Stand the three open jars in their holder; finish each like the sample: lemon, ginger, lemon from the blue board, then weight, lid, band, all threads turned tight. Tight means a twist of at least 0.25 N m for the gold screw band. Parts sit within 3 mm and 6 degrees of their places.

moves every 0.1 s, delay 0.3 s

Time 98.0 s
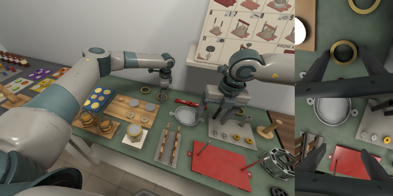C545 R566610323500600500598500480093e639534279 L525645394499600500508500600078e449560360 E520545

hold
hold
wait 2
L494493504500499499500
L486486509500498499500
L470480515500497499500e478488501
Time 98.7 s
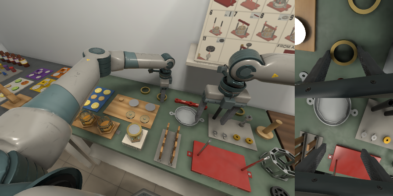C545 R566610323500600500598500480093e639534279 L525646394499600500508500600068e449560360 E520545

L453479516500496500500e465486500
L440479511500495500500e451485498
L432479504500495500500
L429481495500495500500
L429481489500495501500
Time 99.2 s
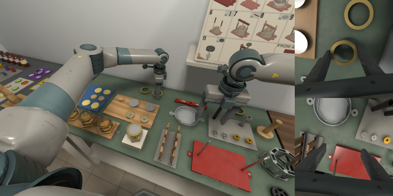C545 R566610323500600500598500480093e638534279 L515640399500600500505500600068e442557360 E520545

L430483483500495501500
L430484480499494501500e437490480
L431485477499494500500
L431486475499494500500
L432487473499495500500
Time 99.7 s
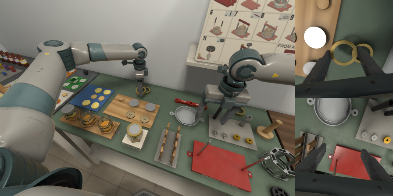C545 R567609323500600500598500480093e639534279 L486632397500600501498499600068e415552356 E520545

L432487472499495501500
L433488471499495501500
L434488469500495501500
L434489468500495500500e446498455
L434489468500495500500
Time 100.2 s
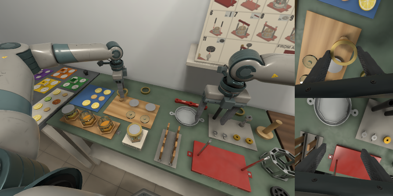C545 R567610323500600500598500480093e639534279 L458627387500600500490500599068e388549344 E520545

L434490467499495500500
L435492467499494501500
L435492466499494501500
L435493466499494501500
L435494466500495500500
